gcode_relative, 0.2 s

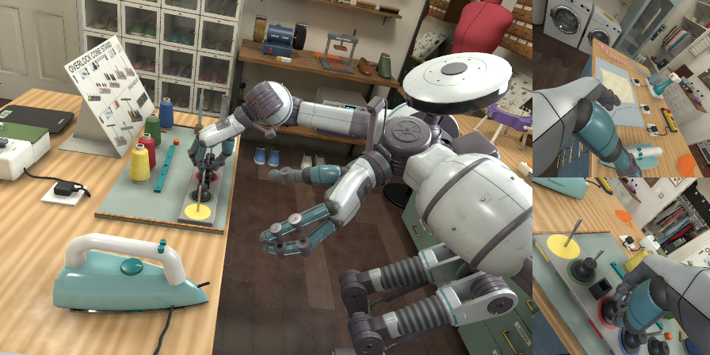R 750 -37 944, 13 -16 -98, 93 36 6, 19, tips 21 36 154, 34 76 156, 9 76 154. L 603 433 1163, 89 -13 -43, -4 -97 22, 119, tips 21 14 152, 30 -130 154, 6 -130 154. Base. Camera 684 951 1523, -9 -85 -51, -98 0 18

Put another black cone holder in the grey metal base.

T1 G91 G1 X0.0 Y0.0 Z0.0 A0.0 B0.0 C0.0 S22.1
T1 M100 (thumb) -0.6 -4.2 0.7
T1 M100 (index) 0.4 3.1 0.6
T1 M100 (middle) 0.1 2.5 0.7
